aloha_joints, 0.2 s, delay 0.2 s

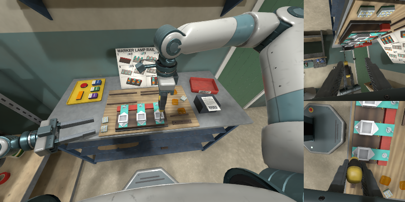R joints 107 30 -91 129 108 -86 12, 419 -85 212, -3 0 -100, 100 -6 -3, 29. L joints -31 57 24 138 -60 49 -57, 373 239 155, 33 -91 -26, 94 34 0, 54. Torso joints 631. Base. Camera 130 -7 574, 65 -7 -75, -11 -99 0
[-0.540, 1.001, 0.421, 2.404, -1.055, 0.859, -0.996, 0.42, 1.872, 0.524, -1.586, 2.246, 1.884, -1.506, 0.202, 0.23, 0.631, 0.000, 0.000, 0.000]

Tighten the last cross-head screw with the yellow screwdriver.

[-0.539, 1.001, 0.420, 2.402, -1.055, 0.859, -0.997, 0.42, 1.958, 0.539, -1.691, 2.274, 1.880, -1.397, 1.207, 0.16, 0.632, 0.000, 0.000, 0.000]
